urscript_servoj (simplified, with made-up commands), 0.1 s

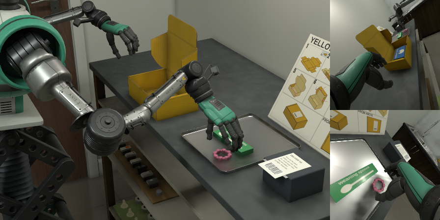R joints 35 53 -27 101 22 -99 82, 520 -420 876, 0 -1 -100, 45 -89 1, 81, tips 15 -1 125, 21 94 125, 4 95 125, -13 95 121, -28 95 107. L joints 15 59 -7 111 104 -58 -49, 474 214 945, 19 -36 -91, -42 81 -40, 55, tips 15 -12 125, 21 -82 126, 4 -82 125, -12 -83 122, -27 -84 109. Torso joints 250. Base. Camera -211 -1598 1679, 38 81 -45, 90 -44 -3
right: servoj([0.6125, 0.9320, -0.4681, 1.7670, 0.3782, -1.7219, 1.4291])
right: rq_move(41)
right: set_thumb([0.015, -0.001, 0.125])
right: set_index([0.021, 0.094, 0.125])
right: set_middle([0.004, 0.095, 0.125])
right: set_ring([-0.013, 0.095, 0.121])
right: set_little([-0.028, 0.095, 0.107])
left: servoj([0.2695, 1.0243, -0.1143, 1.9307, 1.8148, -1.0124, -0.8521])
left: rq_move(108)
left: set_thumb([0.015, -0.012, 0.125])
left: set_index([0.021, -0.082, 0.126])
left: set_middle([0.004, -0.082, 0.125])
left: set_ring([-0.012, -0.083, 0.122])
left: set_little([-0.027, -0.084, 0.109])
set_torso([0.250])
set_base([0.000, 0.000, 0.0000])

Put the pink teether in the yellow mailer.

right: servoj([0.5755, 0.9664, -0.4577, 1.7887, 0.4040, -1.6584, 1.3910])
right: rq_move(48)
right: set_thumb([0.015, 0.002, 0.125])
right: set_index([0.021, 0.093, 0.125])
right: set_middle([0.004, 0.094, 0.125])
right: set_ring([-0.013, 0.093, 0.122])
right: set_little([-0.028, 0.094, 0.107])
left: servoj([0.2705, 1.0248, -0.1140, 1.9307, 1.8155, -1.0132, -0.8515])
left: set_index([0.021, -0.083, 0.126])
set_base([0.000, 0.000, -0.0004])
